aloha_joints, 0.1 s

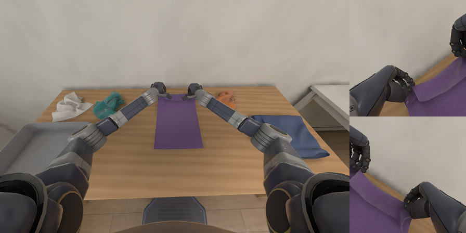R joints 27 61 -82 62 10 -29 63, 734 -106 888, 46 15 -88, 88 8 47, 0, tips 17 49 121, 20 61 127, 3 55 125, -12 50 122, -27 51 109. L joints 21 59 -75 59 9 -31 59, 742 81 893, 46 -14 -88, -88 8 -47, 0, tips 16 -47 122, 30 -54 125, 4 -56 126, -12 -49 122, -27 -51 109. Torso joints 573. Base. Head 0 52. Camera 110 0 1427, 62 0 -79, 0 -100 0
[0.372, 1.029, -1.314, 1.027, 0.150, -0.536, 1.037, 0.00, 0.016, -0.047, 0.122, 0.030, -0.054, 0.125, 0.004, -0.056, 0.126, -0.012, -0.049, 0.122, -0.027, -0.051, 0.109, 0.468, 1.058, -1.429, 1.081, 0.171, -0.509, 1.104, 0.00, 0.017, 0.049, 0.121, 0.020, 0.061, 0.127, 0.003, 0.055, 0.125, -0.012, 0.050, 0.122, -0.027, 0.051, 0.109, 0.573, 0.000, 0.000, 0.000, -0.002, 0.902]

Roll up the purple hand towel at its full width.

[0.302, 1.038, -1.297, 0.880, 0.144, -0.446, 1.049, 0.00, 0.020, -0.075, 0.106, 0.019, -0.036, 0.117, 0.005, -0.044, 0.119, -0.012, -0.049, 0.122, -0.027, -0.051, 0.109, 0.399, 1.061, -1.422, 0.940, 0.149, -0.424, 1.136, 0.00, 0.020, 0.074, 0.106, 0.020, 0.036, 0.116, 0.005, 0.045, 0.120, -0.012, 0.050, 0.122, -0.027, 0.051, 0.109, 0.573, 0.000, 0.000, 0.000, 0.000, 0.902]
